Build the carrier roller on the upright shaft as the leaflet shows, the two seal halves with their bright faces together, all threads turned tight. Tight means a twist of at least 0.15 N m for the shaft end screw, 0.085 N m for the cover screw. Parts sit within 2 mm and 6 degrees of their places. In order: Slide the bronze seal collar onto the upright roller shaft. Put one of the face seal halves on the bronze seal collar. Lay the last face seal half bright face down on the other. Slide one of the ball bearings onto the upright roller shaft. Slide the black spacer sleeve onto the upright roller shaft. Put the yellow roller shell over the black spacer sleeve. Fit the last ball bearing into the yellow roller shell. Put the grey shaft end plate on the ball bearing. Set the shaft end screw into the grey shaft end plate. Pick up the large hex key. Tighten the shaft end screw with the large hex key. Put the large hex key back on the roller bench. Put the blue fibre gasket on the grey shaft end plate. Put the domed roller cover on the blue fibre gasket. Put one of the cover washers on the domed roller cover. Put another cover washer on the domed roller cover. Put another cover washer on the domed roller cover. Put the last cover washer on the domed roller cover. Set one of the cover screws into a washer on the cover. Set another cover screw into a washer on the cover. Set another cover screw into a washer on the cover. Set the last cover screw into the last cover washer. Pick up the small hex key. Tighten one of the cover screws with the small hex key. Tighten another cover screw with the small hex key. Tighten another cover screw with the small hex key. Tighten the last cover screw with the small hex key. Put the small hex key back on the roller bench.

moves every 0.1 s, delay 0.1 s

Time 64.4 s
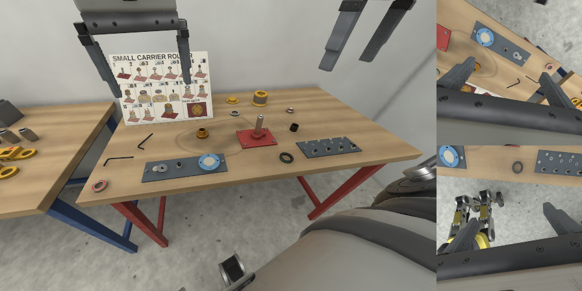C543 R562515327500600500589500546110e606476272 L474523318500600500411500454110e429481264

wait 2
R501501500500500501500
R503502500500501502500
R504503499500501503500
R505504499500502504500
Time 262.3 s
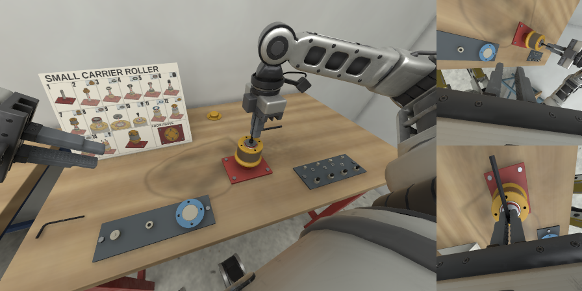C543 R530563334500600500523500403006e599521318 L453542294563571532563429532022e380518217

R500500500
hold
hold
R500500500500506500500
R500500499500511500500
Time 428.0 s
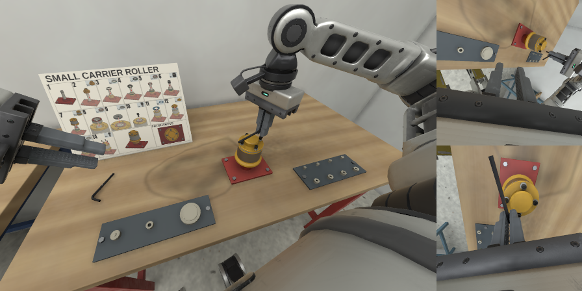C543 R532558328500600500424500565004e602521316 L453542294562571533563429533023e380519217

R503504492500443500500
R502503493500454500500
R502502495500464500500
R501501497500459500500
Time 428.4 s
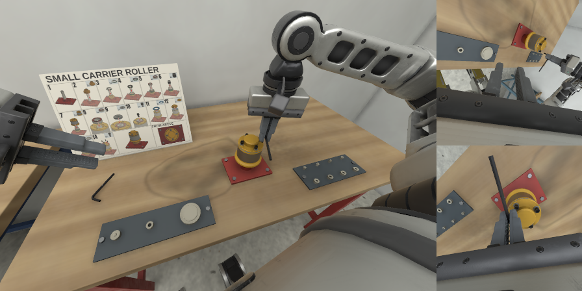C543 R534560325500600500400500496004e603522314 L453543294562571533563429533023e380519217

R500500499500448500500
R500500500500443500500
R500500501500446500500
R500500500500465500500
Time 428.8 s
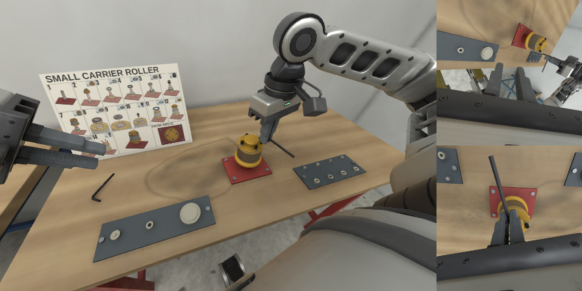C543 R534560324500600500429500429004e603523314 L453543294562571533563429533023e380519217

hold
R500500500
hold
R499500501
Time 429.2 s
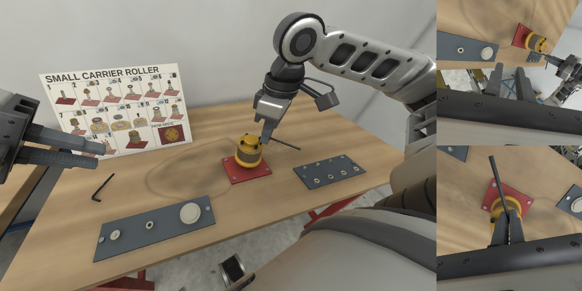C543 R534560324500600500446500416004e603523314 L453543294562571533563429533023e380519217

R496503502500503499500e497497503
R493507504500505499500
R494506503500504500500
R498505501
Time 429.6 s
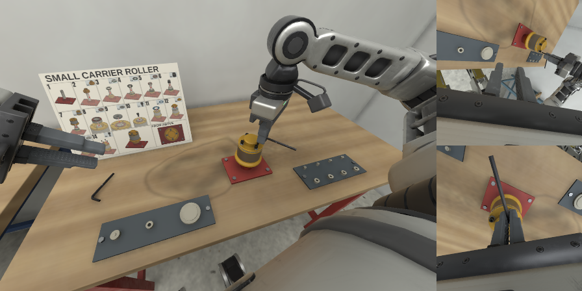C544 R532561325500600500442500419004e601522316 L453542294562571533563429533023e380519217

R500504500500503500500
R500503500500505500500
R499502500500508500500
R499502500500512500500
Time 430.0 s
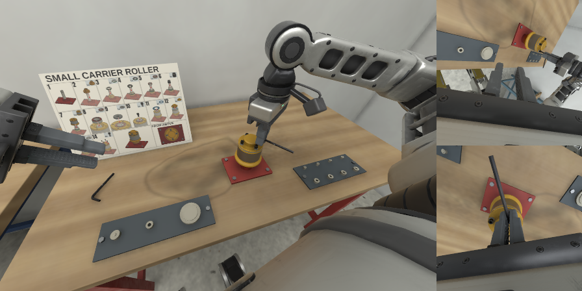C543 R532562325500600500436500423004e601522316 L453542294562571533563429533023e380519217

R499502500500515500500
R499502499500515500500
R499502500500509500500
R500501500500503500500
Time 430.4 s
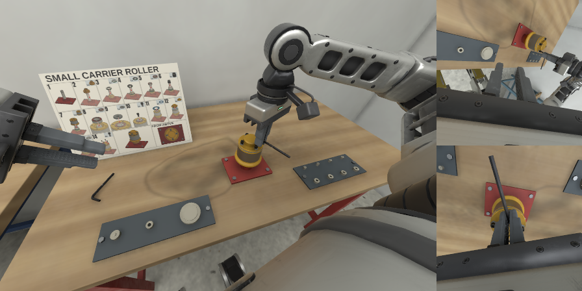C543 R531563325500600500423500437004e601522316 L453542294562571533563429533023e380519217

hold
hold
R498501499500524500500
R497501499500548500500
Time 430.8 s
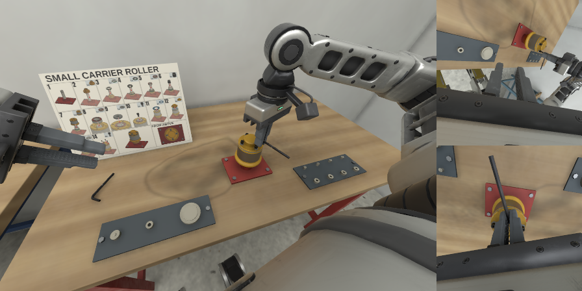C543 R531563325500600500414500448004e601522316 L453542294562571533563429533023e380519217

R496501499500557500500
R496501500500558500500e497497502
R496501501500558500500e496494502
R496501501500558500500
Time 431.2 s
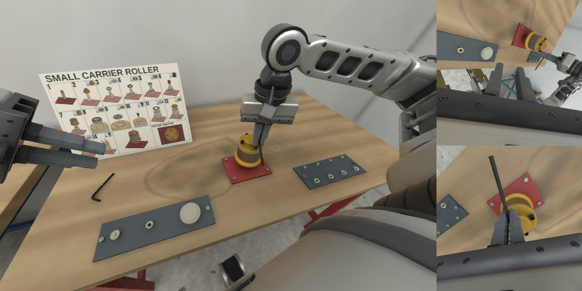C543 R529563325500600500405500530004e600522317 L453542294562571533563429533023e380519217

R497501502500558500500
R497501503500558500500
R498501503500558500500
R498501504500558500500
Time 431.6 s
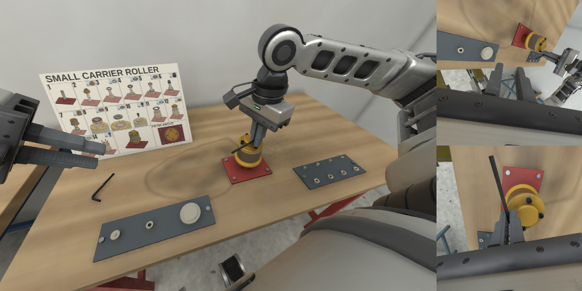C543 R528563326500600500460500592004e599521318 L453542294562571533563429533023e380519217

R499501504500558500500e500496500
R500501504500558500500
R501501504500558500500
R502501504500558500500
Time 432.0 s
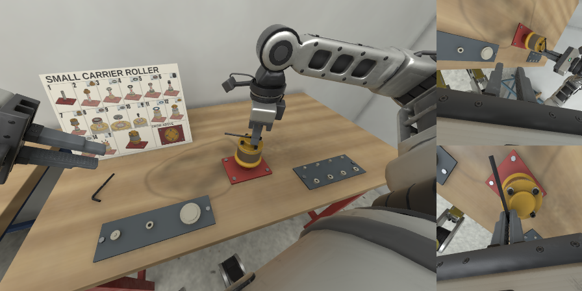C543 R528564327500600500544500590004e599521318 L453543294562571533563429533023e380519217

R503501503500558500500
R503501502500558500500
R503501502500558500500
R504501501500558500500e504496496
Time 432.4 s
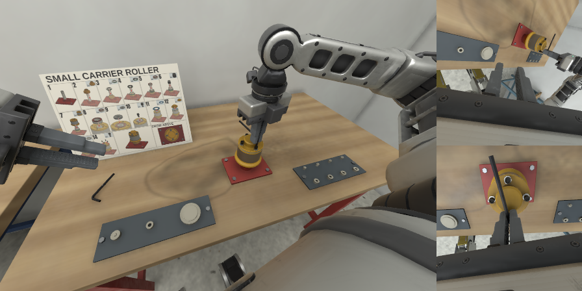C543 R529564328500600500597500526004e599521318 L453543294562571533563429533023e380519217

R504501500500558500500
R504501499501558500500
R503501498501558500500
R503501498500555500500
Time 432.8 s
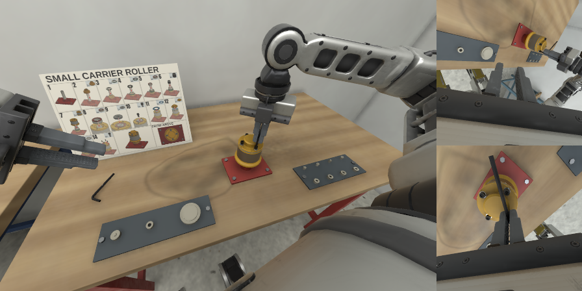C543 R531563328500600501583500444004e601520316 L453542294562571533563429533023e380519217

R502501498500541500500
R501500499500525500500
R500497500500511500500
R500494500500498500500
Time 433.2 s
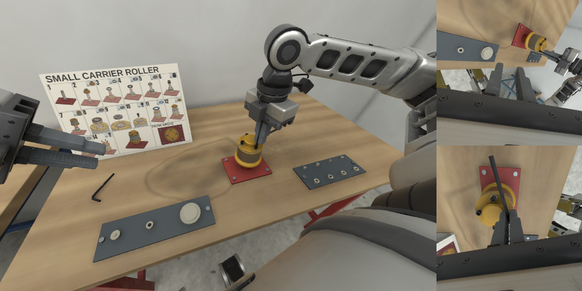C543 R532563328500600500552500415004e602520316 L453542294562571533563429533023e380519217

R499494502500474500500
R497498502500453500500e498498502
R496500502500443500500
R496500502500441500500
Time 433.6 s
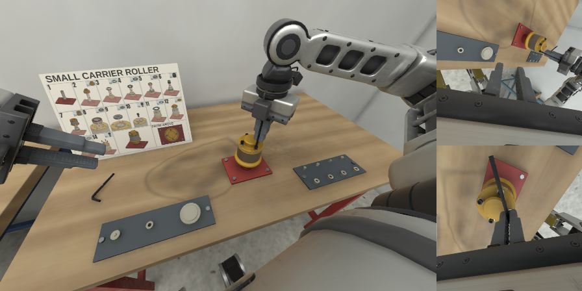C543 R531562328500600500590500457004e601520316 L453542294562571533563429533023e380519217

R496500501500440500500
R496500500500440500500e498498502
R496500499500441500500
R496500498500441500500
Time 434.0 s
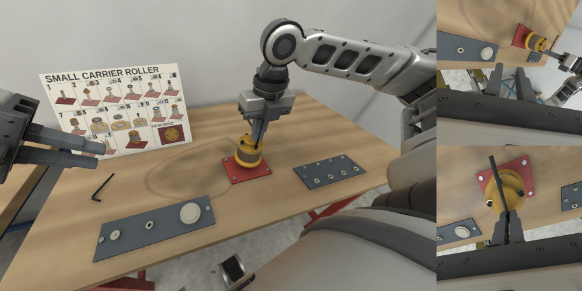C543 R529562328500600500591500542004e599520318 L453542294562571533563429533023e380519217

R497500497500440500500
R498500497500440500500
R499500496500441500500
R499500496500441500500e500499500
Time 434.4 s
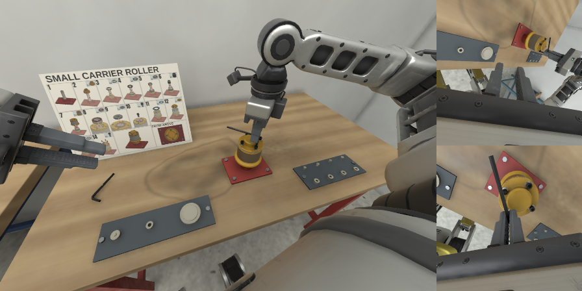C543 R528562327500600500525500597004e598521318 L453542294562571533563429533023e380519217

R500500496500440500500
R501500496500440500500
R502500496500441500500
R503500496500441500500
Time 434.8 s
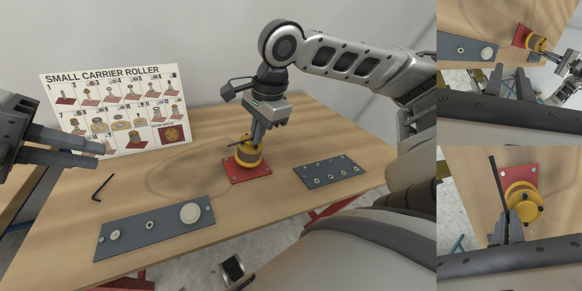C543 R528562325500600500441500581004e599521318 L453542294562571533563429533023e380519217

R504500497500440500500
R504500498500440500500e503500497
R504500500500441500500e503498497
R504500500500441500500
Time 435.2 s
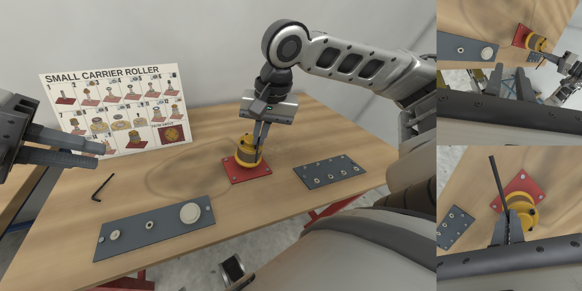C544 R530562324500600500400500506004e600522317 L453542294562571533563429533023e380519217

R504500501500440500500
R504500502500440500500
R503500503500441500500
R502500503500445500500
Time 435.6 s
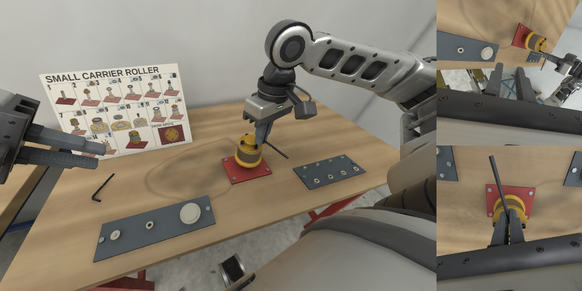C543 R532562325500600500432500427004e601523316 L453543294562571533563429533023e380519217

R501501502500465500500
R501503501
R500504500500500500500
R500505499500505500500
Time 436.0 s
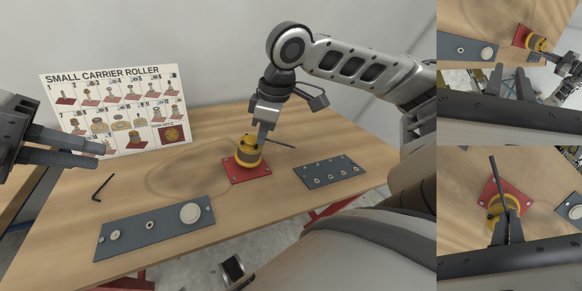C543 R532563326500600500456500410004e602524316 L453543294562571533563429533023e380519217

R499504499500514500500e500497499
R499502499500521500500
R499501499500516500500
hold
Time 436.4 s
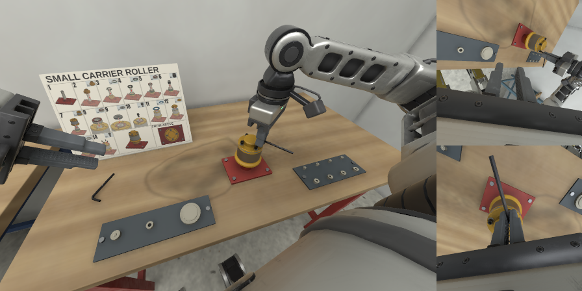C543 R532564325500600500438500422004e602523316 L453543294562571533563429533023e380519217

R500501500
hold
R500501500500504500500
R499501499500525500500
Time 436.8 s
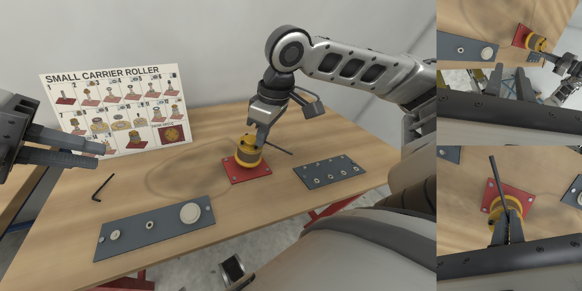C543 R532564325500600500435500424004e602523316 L453543294562571533563429533023e380519217

R497501498500547500500
R496501498500558500500
R496501499500561500500
R496501500500561500500e497496502
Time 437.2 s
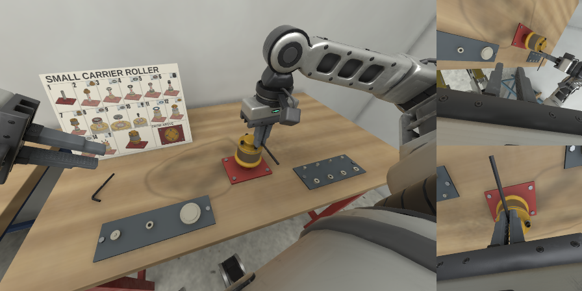C543 R530564324500600500400500491004e601523317 L453543294562571533563429533023e380519217

R496501501500561500500
R496501502500561500500
R496501503500561500500
R497501503500561500500
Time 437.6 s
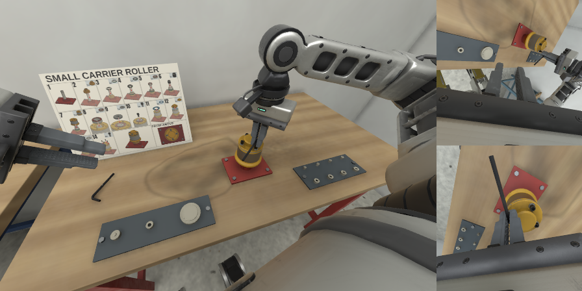C543 R529563325500600500431500572004e599522318 L453542294562571533563429533023e380519217

R498501504500561500500e499498501
R499501504500560500500e500496500
R500501504500560500500e499497500
R501501504500561500500e502500499
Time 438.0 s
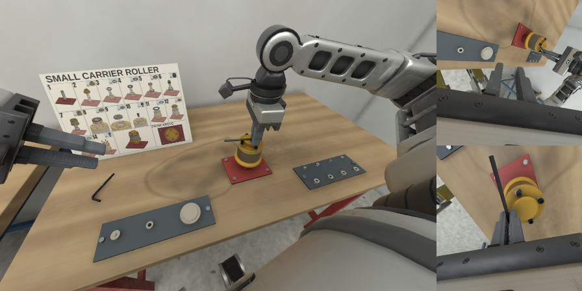C543 R528564327500600500513500599004e599521318 L453543294562571533563429533023e380519217

R501501504500561500500e501498499
R502501503500561500500
R503501503500560500500
R504501502500560500500
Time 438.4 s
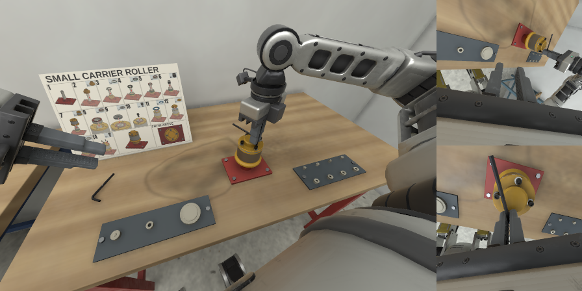C543 R529564328500600500586500551004e599521318 L453542294562571533563429533023e380519217

R504501501500561500500
R504501500500561500500
R504501499500560500500
R504501498500560500500e503497496
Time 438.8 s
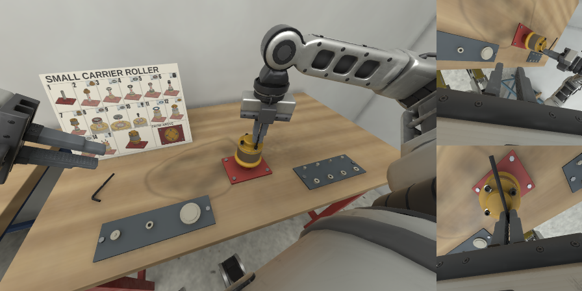C543 R531564328500600500594500465004e601521316 L453543294562571533563429533023e380519217

R503501498500558500500
R502501498500543500500
R501500499500526500500
R500497500
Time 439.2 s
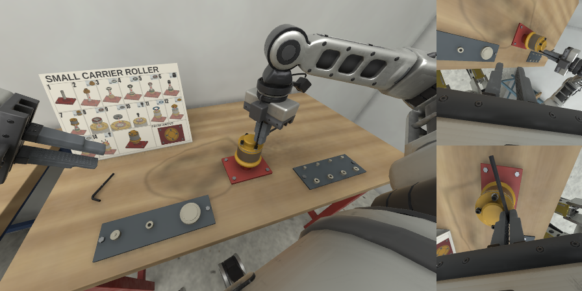C543 R532564328500600500554500416004e602520315 L453542294562571533563429533023e380519217

R500494500500498500500
R499494502501475500500
R497498503501453500500
R496500502500442500500
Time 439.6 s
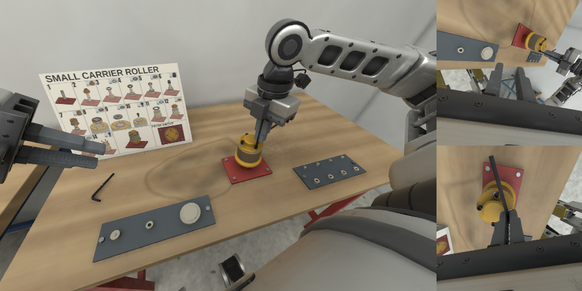C543 R531562328500600501579500438004e601520316 L453542294562571533563429533023e380519217

R496500501500441500500e495498503
R496500501500441500500e498497502
R496500500500440500500
R496500499500440500500
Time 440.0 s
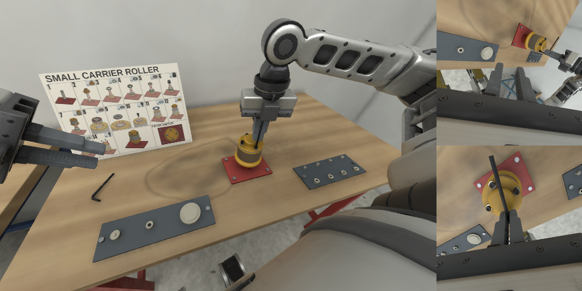C543 R530562329500600500598500522004e600520317 L453542294562571533563429533023e380519217

R496500498500441500500
R497500497500441500500
R498500497500440500500
R499500496500440500500e498500501
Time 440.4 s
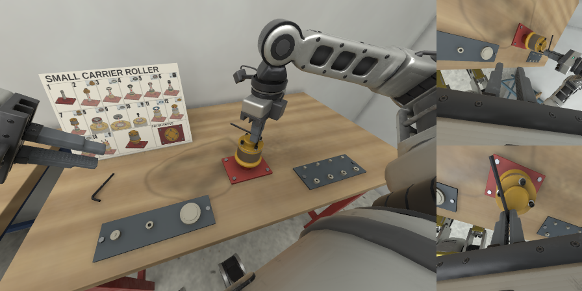C543 R528562327499600500546500589004e599521318 L453542294562571533563429533023e380519217

R499500496500441500500e500498500
R500500496500441500500e500500500
R501500496500440500500e502501499
R502500496500440500500
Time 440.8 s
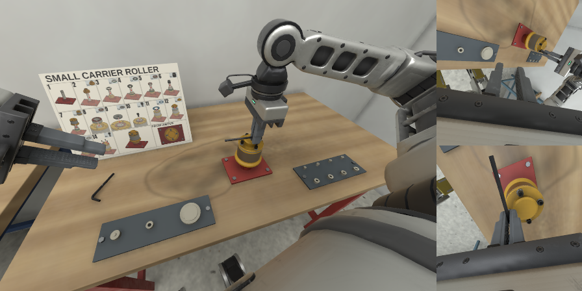C543 R528562326500600500460500592004e599521318 L453542294562571533563429533023e380519217

R503500497500441500500
R504500497500441500500
R504500498500440500500
R504500499500440500500
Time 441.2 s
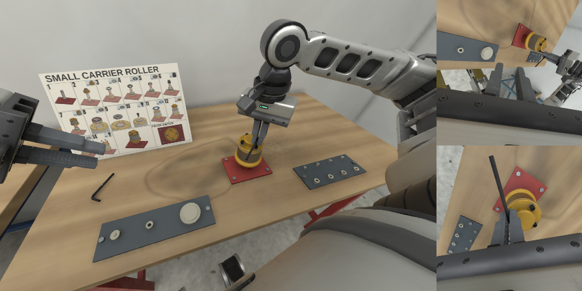C543 R530562324500600500404500528004e600522318 L453542294562571533563429533023e380519217

R504500500500441500500e502498497
R504500501500441500500
R504500502500440500500
R503500503500440500500
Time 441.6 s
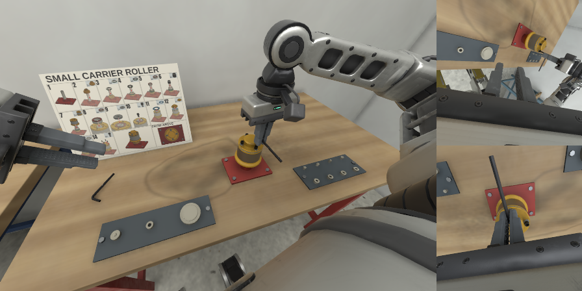C543 R531562325500600500418500443004e601523316 L453542294562571533563429533023e380519217

R502500503500445500500
R501501502500466500500
R501503501
R500504500
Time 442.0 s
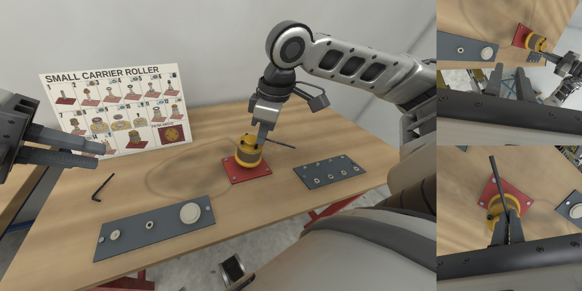C543 R532563326500600500457501410004e601524316 L453542294562571533563429533023e380519217

R500504499500504500500
R499503499500514500500
R499502499500522500500
R499501499500516500500
